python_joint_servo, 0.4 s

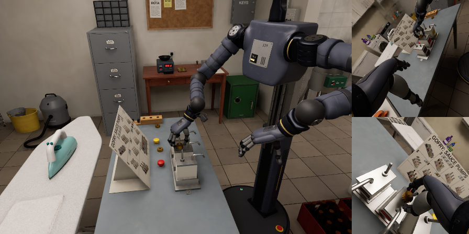R joints 38 19 -69 91 8 -75 69, 529 -34 154, -1 -1 -100, 100 -3 -1, 39, tips 15 20 124, 24 74 126, 7 74 125, -10 40 63, -21 39 56. L joints 74 91 -91 109 114 -46 -51, 419 380 327, 0 0 -100, -57 82 0, 96, tips 15 12 123, 21 -106 124, 4 -106 125, -13 -107 122, -28 -104 102. Torso joints 934. Base. Camera 934 838 807, -36 -81 -46, -91 41 -2
right.servo_j([0.663, 0.327, -1.206, 1.581, 0.135, -1.312, 1.207])
right.gripper.move(0.039)
right.move_thumb(0.015, 0.020, 0.124)
right.move_index(0.024, 0.074, 0.126)
right.move_middle(0.007, 0.074, 0.125)
right.move_ring(-0.010, 0.040, 0.063)
right.move_little(-0.021, 0.039, 0.056)
left.servo_j([1.288, 1.584, -1.585, 1.909, 1.983, -0.809, -0.888])
left.gripper.move(0.096)
left.move_thumb(0.015, 0.012, 0.123)
left.move_index(0.021, -0.106, 0.124)
left.move_middle(0.004, -0.106, 0.125)
left.move_ring(-0.013, -0.107, 0.122)
left.move_little(-0.028, -0.104, 0.102)
torso.move(0.934)
base.move(0.000, 0.000, 0.000)

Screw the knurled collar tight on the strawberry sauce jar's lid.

right.servo_j([0.869, 0.510, -1.402, 1.530, 0.767, -0.750, 0.342])
right.gripper.move(0.040)
right.move_thumb(0.016, 0.019, 0.124)
right.move_middle(0.007, 0.073, 0.125)
right.move_ring(-0.010, 0.040, 0.066)
right.move_little(-0.021, 0.039, 0.058)
left.servo_j([1.289, 1.584, -1.584, 1.908, 1.982, -0.810, -0.887])
